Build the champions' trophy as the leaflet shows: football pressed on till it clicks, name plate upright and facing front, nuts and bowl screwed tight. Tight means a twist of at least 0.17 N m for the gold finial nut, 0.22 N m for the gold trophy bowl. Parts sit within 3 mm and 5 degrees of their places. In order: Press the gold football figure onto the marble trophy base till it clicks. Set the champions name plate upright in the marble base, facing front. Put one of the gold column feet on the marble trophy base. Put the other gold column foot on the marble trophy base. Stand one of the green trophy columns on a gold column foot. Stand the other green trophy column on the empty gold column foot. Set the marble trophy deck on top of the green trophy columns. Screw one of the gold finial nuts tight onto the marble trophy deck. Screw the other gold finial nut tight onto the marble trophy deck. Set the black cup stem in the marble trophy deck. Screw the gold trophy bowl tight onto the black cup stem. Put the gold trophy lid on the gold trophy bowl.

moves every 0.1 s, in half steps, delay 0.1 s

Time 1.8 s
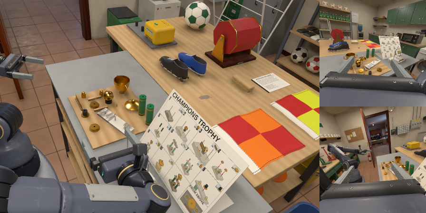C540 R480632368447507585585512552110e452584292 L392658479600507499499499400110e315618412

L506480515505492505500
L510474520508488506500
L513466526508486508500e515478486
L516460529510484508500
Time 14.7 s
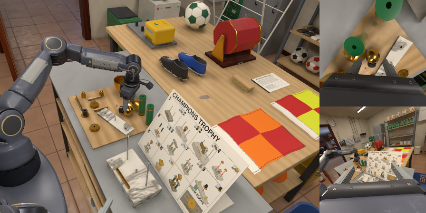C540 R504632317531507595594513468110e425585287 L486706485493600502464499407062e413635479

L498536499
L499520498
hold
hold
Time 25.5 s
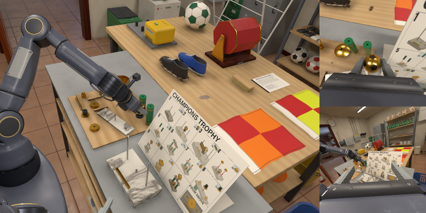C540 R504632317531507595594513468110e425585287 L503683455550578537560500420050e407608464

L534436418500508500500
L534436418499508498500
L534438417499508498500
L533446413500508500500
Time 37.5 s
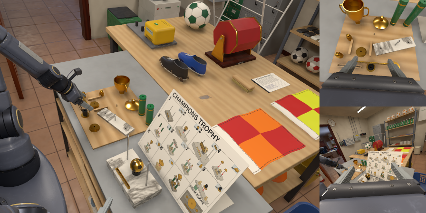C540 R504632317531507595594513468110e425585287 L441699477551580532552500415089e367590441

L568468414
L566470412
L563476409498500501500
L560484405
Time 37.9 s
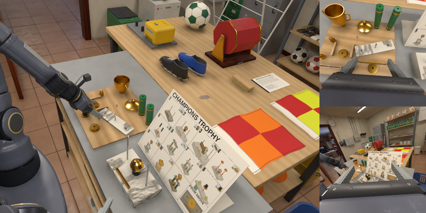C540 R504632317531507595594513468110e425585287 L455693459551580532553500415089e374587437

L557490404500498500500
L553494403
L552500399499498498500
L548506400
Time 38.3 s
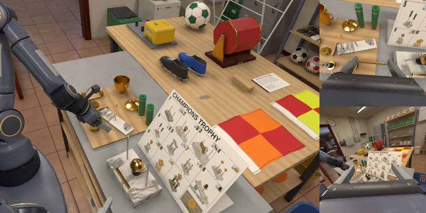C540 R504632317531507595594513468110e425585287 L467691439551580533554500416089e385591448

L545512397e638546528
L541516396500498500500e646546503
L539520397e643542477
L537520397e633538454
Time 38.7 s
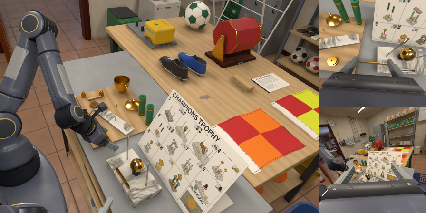C540 R504632317531507595594513468110e425585287 L476694417550580533556500417089e412600453

L536520395e622538439
L535518400499498498500e606536431
L532518409
L525514429
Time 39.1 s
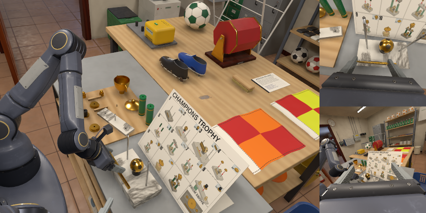C540 R504632317531507595594513468110e425585287 L484699396550579534557500418089e438608441

L516508452
L506502476498500501500
L500500492
hold
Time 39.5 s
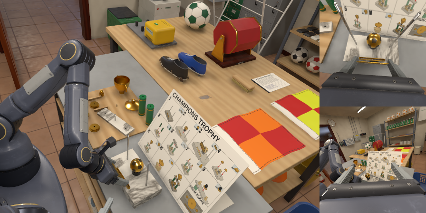C540 R504632317531507595594513468110e425585287 L487700387550580534557499418089e447612432

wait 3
L496498501
L495498503
hold
hold
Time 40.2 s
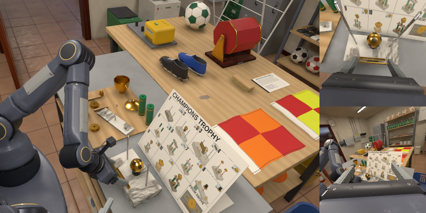C540 R504632317531507595594513468110e426585287 L487700387550580534557499418089e447612432

hold
L508500506
L516502514
L516506514
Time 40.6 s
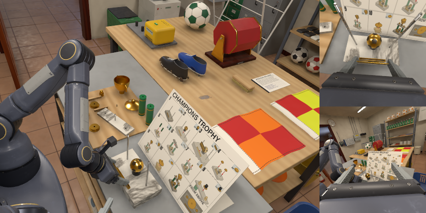C540 R504632317531507595594513468110e426585287 L488701388550580534557499418089e447612433

L511508511
L505512505
L501514502
L498514501
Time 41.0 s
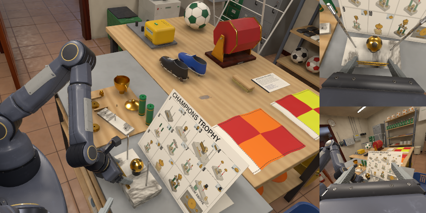C540 R504632317531507595594513468110e426585287 L491703390550580534557499418089e447613434

L498512501
L498510501500500500500
hold
hold
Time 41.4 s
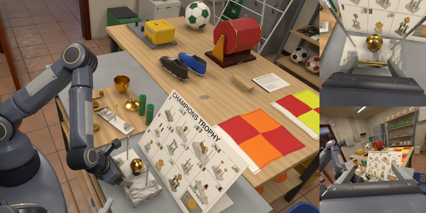C540 R504632317531507595594513468110e426585287 L491705390550580534557500418089e449615433

hold
hold
hold
L496504499
L496508499
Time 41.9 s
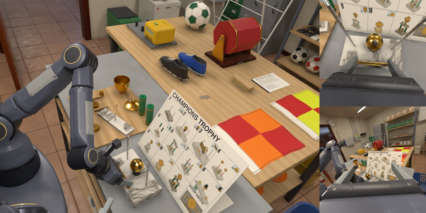C540 R504632317531507595594513468110e426585287 L491706390550580534557500418089e449615433

L496506501
hold
hold
L498502501500500500513
L498500501
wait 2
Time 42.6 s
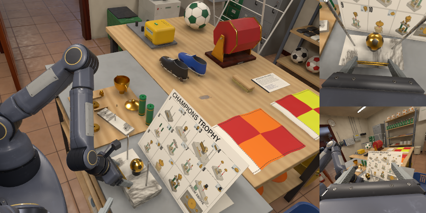C540 R504632317531507595594513468110e426585287 L491707390550579534557500418089e450616433

hold
hold
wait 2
L491482496
L486462493e485482504
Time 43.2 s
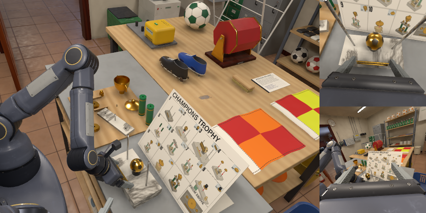C540 R504632317531507595594513468110e426585287 L491707390550580534557500418102e450616433

L479446491
L474444497500496500460
L466456519500488500460
L459474548500478500460
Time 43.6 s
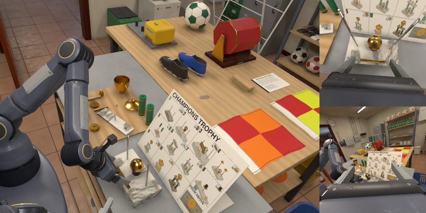C540 R504632317531507595594513468110e426585287 L487697388550580535558499418102e445610434

L452492575500468500500
L451504588500464500500e462490537
L449510594500462500467e461494541
L448510592501462502500e460494537
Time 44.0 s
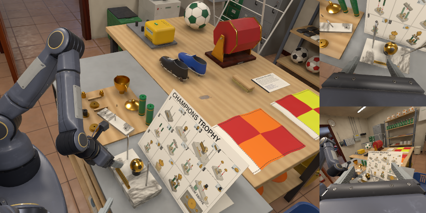C540 R504632317531507595594513468110e426585287 L478695401542580544573499431077e437606439

L449510590501462502500e459492534
L449512590500462500500e455492535
L449512590500462500500e451492534
L447510591502462499500e448492530
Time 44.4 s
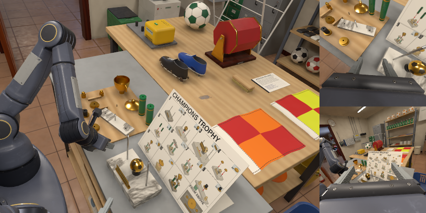C540 R504632317531507595594513468110e426585287 L468697420528580553589499454058e428604447

L449510588502462501500e449494528
L449510588500462500500e449494526
L450510586500464500500e448494524
L451510581500466500500
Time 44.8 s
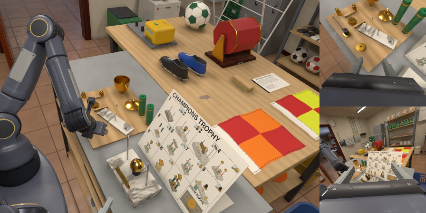C540 R504632317531507595594513468110e425585287 L458700439513580559598500479058e417602454

L461508564500472500500
L473504545500480500500
L485502523
hold
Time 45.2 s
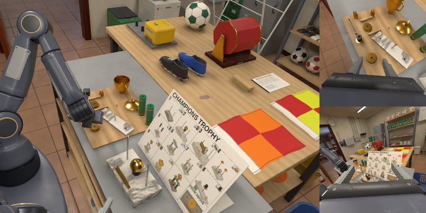C540 R504632317531507595594513468110e426585287 L450702453500580560600500500058e408601457

L500498500502500499500
hold
hold
hold
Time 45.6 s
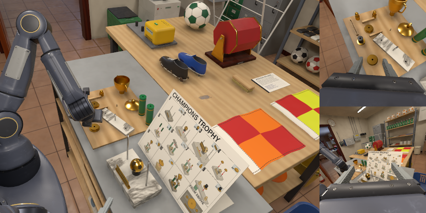C540 R504632317531507595594513468110e426585287 L450702454500580561600500501058e408601457

hold
L499500498
hold
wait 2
L498516507
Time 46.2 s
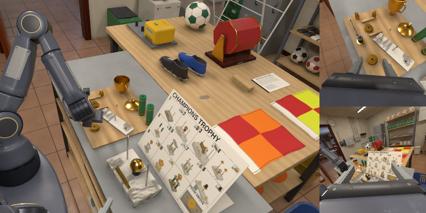C540 R504632317531507595594513468110e426585287 L450702454500580561600500501058e408601457

L499536513
L499548519
L499548519
L496542518
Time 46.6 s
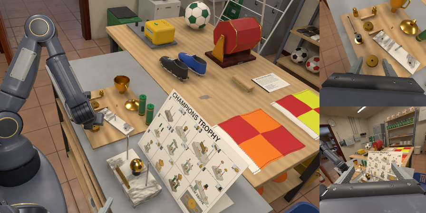C540 R504632317531507595594513468110e426585287 L450709457500580561600500501058e412605460

L498536515500500500460e514532523
L498522509500500500460
L499508502500500500460
L498500501
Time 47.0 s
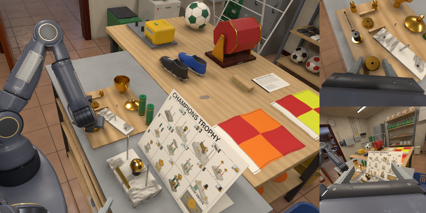C540 R504632317531507595594513468110e426585287 L450716459499580560600500501058e415611464

hold
L498500501500500500460
L498500501500500500490
L498498501500500500490
L498498501500500500490
hold
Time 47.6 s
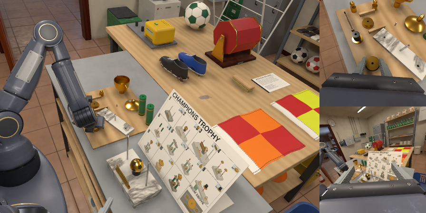C540 R504632317531507595594513468110e426585287 L450716459499580561600500501039e415612464

L499500498
hold
hold
hold
L498480499
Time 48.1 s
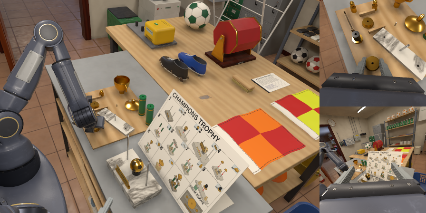C540 R504632317531507595594513468110e426585287 L450716459499580561600500501039e415612464

L499462496
L504448476500508500500
L512444453500516500500
L519438431500524500500
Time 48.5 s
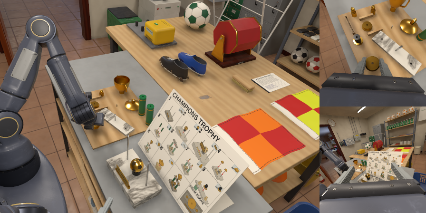C540 R504632317531507595594513468110e426585287 L451708456502580560600500497039e412607461

L524438419500526500500
L525438415500528500500e499472465
L527440416500528500500e500476469
L531440415500530500500e504478470
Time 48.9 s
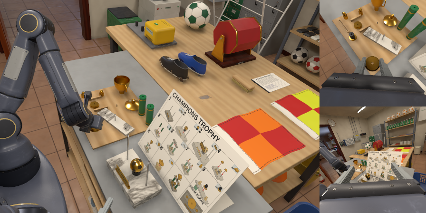C540 R504632317531507595594513468110e426585287 L456695440513580559598500478039e411599453

L539442415500530500500e513484470
L548446417500530500500e522492475
L556450421500530500500e531498477
L562456423500532500500e538502480
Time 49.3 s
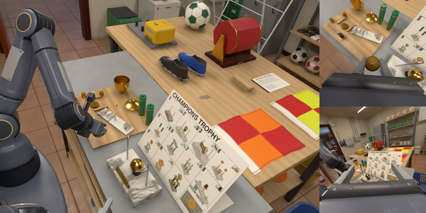C540 R504632317531507595594513468110e425585287 L465683422526579555591500458039e413596446

L571458425500532500500e544508480
L579464431500530500500e549512483
L582470437499530498500e551516480
L585472438499530498500e551518480
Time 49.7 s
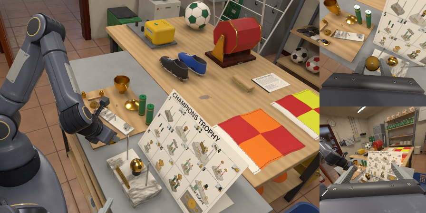C540 R504632317531507595594513468110e425585287 L481675407537580548579501439039e423597442

L587472438499530498500e550520478
L587472440499528498500e550522476
L587474440499528498500
L582476443499528498500
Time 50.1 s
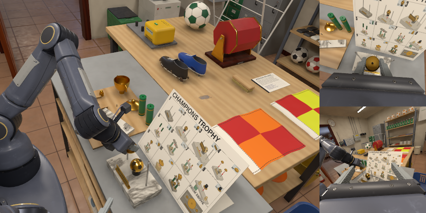C540 R504632317531507595594513468110e426585287 L499670394546580539565501424039e434602437

L575480447499526498500
L551500466499518498500
L528516480499510498500
L509516494499504498500
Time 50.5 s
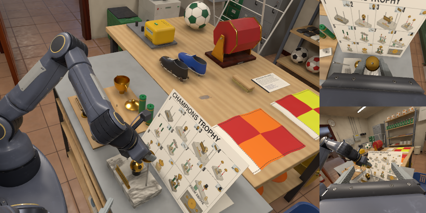C540 R504632317531507595594513468110e425585287 L513668384551580532552501415039e442606431

hold
hold
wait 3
L495498503
hold
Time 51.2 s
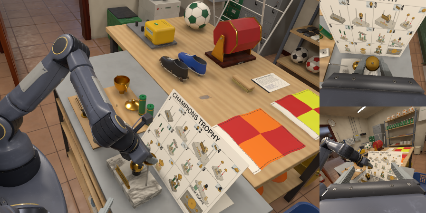C540 R504632317531507595594513468110e426585287 L514669383552579531551500414039e443607431

hold
hold
L496506501
L497514503
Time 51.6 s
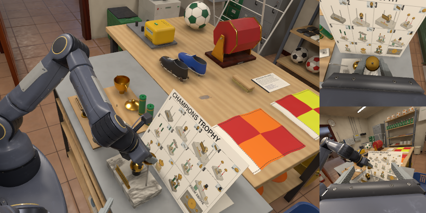C540 R504632317531507595594513468110e426585287 L513669384552579531551500414039e443607431

L499518502
L499516502
L498516501
L496516501
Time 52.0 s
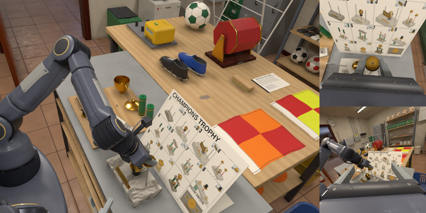C540 R504632317531507595594513468110e426585287 L513673384552579531551500414039e444608431

L496514501
L496512501
hold
hold
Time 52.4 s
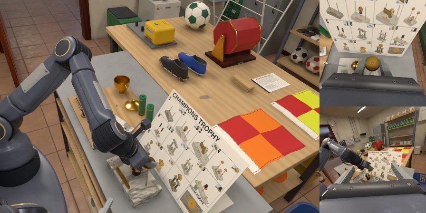C540 R504632317531507595594513468110e426585287 L513676384553579531551500414039e445609431

hold
L496498501
L496502501
L496520501e511514503
L496544501
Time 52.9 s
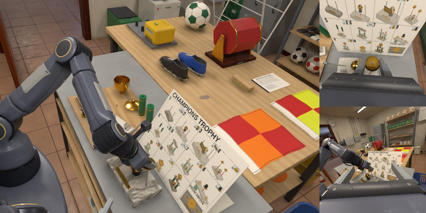C540 R504632317531507595594513468110e426585287 L513677384552579531551500414039e445609431

L496566501
L496580501
L496586501
L496586501
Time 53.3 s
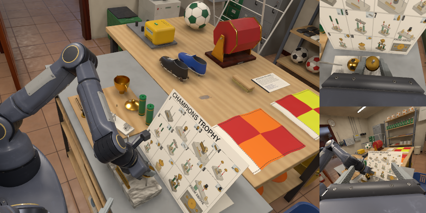C540 R504632317531507595594513468110e426585287 L513689384552579531551500414039e450614431

L496574501
L496560501
L496544501e516528500
L496528501e513522501
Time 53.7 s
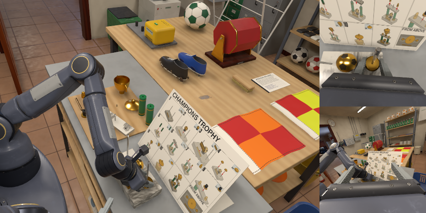C540 R504632317531507595594513468110e425585287 L513705384552579531551500414039e455622429

L496514501
hold
hold
L496502501500500500510
L496500501500500500509
